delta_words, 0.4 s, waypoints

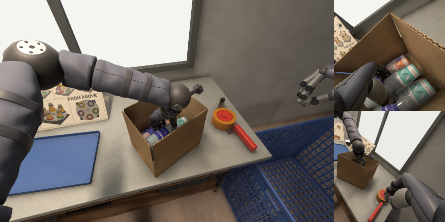R 369 282 315, -32 94 7, -58 -26 77, 0, tips 15 41 124, 21 51 126, 4 49 125, -12 51 122, -28 53 109. L 6 492 376, 15 97 -19, 61 -24 -75, 51, tips 15 -13 125, 21 -79 126, 4 -79 125, -13 -81 121, -27 -77 109. Base. Head 4 46. Camera 1390, 0 72 70, 100 0 0

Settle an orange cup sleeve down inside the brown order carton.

R right 0 open 1t500502499i499498499m500500500r500500500l500501500 L left 1 up 4 away 1 tipnear 1 tipright 1 open 23t500508500i500485499m500485500r500492500l500489500 B500500500
